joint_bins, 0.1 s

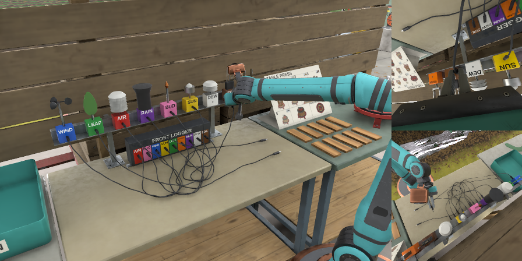R joints -21 -12 112 -50 47 68, 671 103 253, 76 -31 -57, 37 93 -1, 10. Camera -346 925 768, 76 -47 -44, -54 -84 -4

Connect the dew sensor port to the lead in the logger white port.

134 132 126 141 115 109 1
